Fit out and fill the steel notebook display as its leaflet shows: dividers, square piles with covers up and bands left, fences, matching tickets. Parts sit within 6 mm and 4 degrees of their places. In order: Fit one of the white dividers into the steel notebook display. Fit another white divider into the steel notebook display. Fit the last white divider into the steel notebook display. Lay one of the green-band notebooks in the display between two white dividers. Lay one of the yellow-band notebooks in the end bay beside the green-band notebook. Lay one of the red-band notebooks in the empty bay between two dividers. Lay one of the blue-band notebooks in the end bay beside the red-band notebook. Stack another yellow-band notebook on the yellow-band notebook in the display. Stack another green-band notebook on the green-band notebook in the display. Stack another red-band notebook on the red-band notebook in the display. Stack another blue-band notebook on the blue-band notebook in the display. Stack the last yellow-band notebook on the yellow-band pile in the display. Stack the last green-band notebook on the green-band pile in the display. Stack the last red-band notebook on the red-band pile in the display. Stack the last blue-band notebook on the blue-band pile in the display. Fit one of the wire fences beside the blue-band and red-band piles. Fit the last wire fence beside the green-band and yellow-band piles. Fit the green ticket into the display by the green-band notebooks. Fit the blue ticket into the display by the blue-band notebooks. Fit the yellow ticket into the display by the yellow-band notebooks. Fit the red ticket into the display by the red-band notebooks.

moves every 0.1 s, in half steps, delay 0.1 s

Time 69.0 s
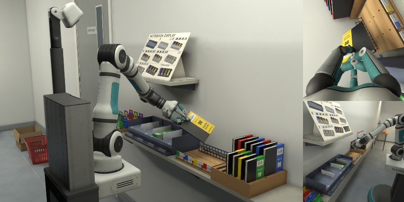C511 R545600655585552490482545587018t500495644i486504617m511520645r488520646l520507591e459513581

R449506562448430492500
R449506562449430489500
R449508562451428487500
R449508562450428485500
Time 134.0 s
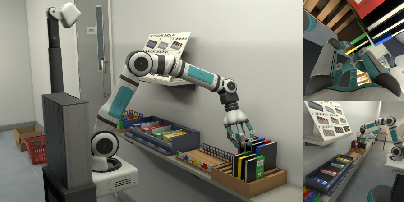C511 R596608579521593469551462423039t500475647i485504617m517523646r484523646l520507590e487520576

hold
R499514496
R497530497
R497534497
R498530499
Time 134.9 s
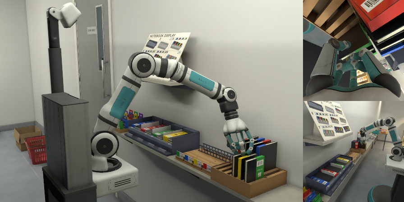C511 R596618578521593469551462423039t500475647i485504617m517523646r484523646l520507590e490522576

R498516499
hold
hold
Rt500510500m496494501r504494501
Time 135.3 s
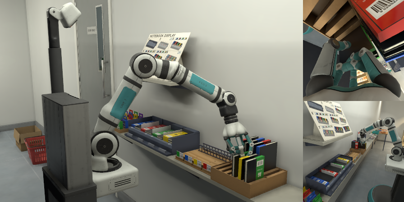C511 R595622578521593469551462423039t500475647i485504617m517523646r484523646l520507590e491522577

R500498500t500516496m495493500r504493500
Rt500519493m492489494r507489495
Rt500520490m491488493r509488493
Rt500519489m491488492r509488492
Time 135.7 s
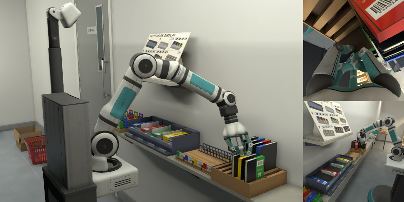C511 R595622578521593469551462423019t500489644i485504617m512517646r488517645l520507590e492522577

Rt500518489m492488492r508488492
Rt500517489
Rm493487492r507487492
hold
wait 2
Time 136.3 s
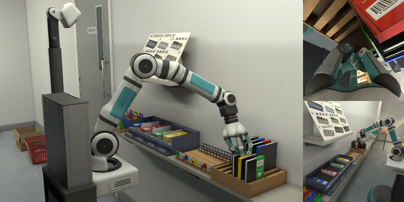C511 R595622579521593469551463423018t500491645i485504617m511518645r489518645l520507590e492522577

hold
R499496496
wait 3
R498466499
R498436499
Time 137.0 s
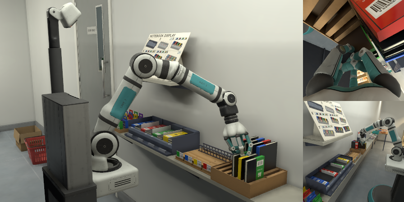C511 R595622578521593469551463423018t500491645i485504617m511518645r489518645l520507590e492522576

R498424499498500501500
R498426499498498501500
R493432504496494499500
R481440514492490500500
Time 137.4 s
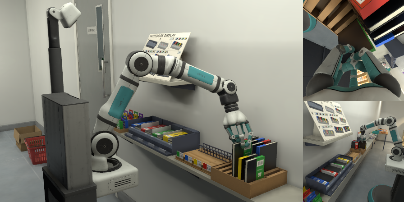C511 R595607578521593469552463423018t500492645i485504617m511518645r489518645l520507590e487520575

R457460539486482502500
R436476562482474503500
R423484582482472501500
R420486593485472498500
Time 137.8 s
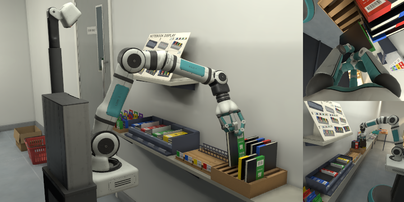C511 R587598586525590464562456435017t500491645i485504617m511518645r489517645l520507590e478516577

R424490600488470495500
R431492602492470492500
R434494606495470489500
R437496607497470488500
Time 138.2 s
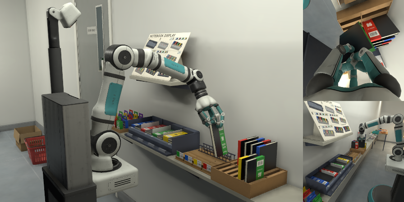C511 R571596609537585462572448455017t500491645i485504617m511518645r489517645l520507590e467513578

R439496609498468486500
R441496608500468485500
R441496606501466483500
R440496604501464483500
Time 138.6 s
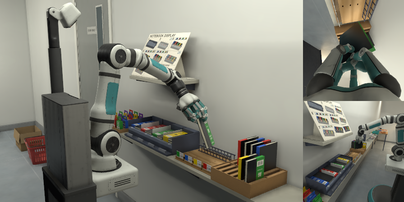C511 R558595634554579471575439474017t500492645i485504617m511518645r489517645l520507590e460513579

R438496605503464482500
R438498605503464482500
R438500603504464484500
R436502603506464484500
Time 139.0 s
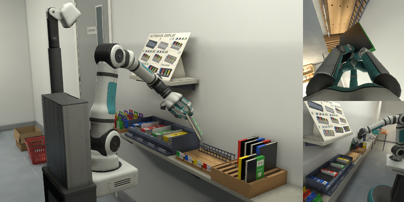C511 R545595658570570489570429494017t500492645i485504617m511518645r489517645l520507590e457513581

R435502601506462484500
R435504601504460484500
R434510599504460484500
R434514599506460486500
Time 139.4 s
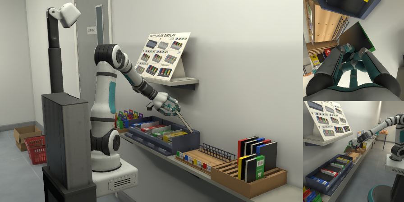C511 R531595682578561512560421510017t500491645i485504617m511518645r489517645l520507590e455513586

R434516599507460488500
R435516595506462490500
R442518583504466493500
R452516567505470495500
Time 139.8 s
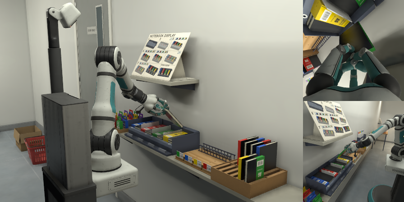C511 R516599705577553537547415523017t500491645i485504617m511518645r489517645l520507590e454516595

R473508537503482497500
R494500508
R503496497
hold
